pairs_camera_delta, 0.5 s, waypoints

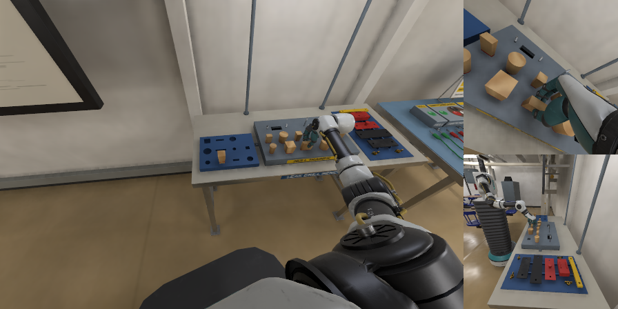R 374 -57 861, 0 68 73, -11 -73 67, 13, tips 16 30 124, 25 58 125, 7 58 125, -10 43 56, -22 42 51. Base. Head -23 49. Camera 672, 0 -66 -75

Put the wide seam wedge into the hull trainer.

position x=+0 y=+0 z=+1 rotation rx=+0.2 ry=-0.1 rz=-0.1 grip=+24 thumb thumb_x=+0 thumb_y=-12 thumb_z=+0 index index_x=+1 index_y=+14 index_z=+0 middle middle_x=+0 middle_y=+14 middle_z=+0 ring ring_x=+0 ring_y=-3 ring_z=+3 little little_x=+1 little_y=-2 little_z=+2 | base forward=+0 left=+0 turn_left=+0.0 | head pan=+0.2 tilt=+0.0
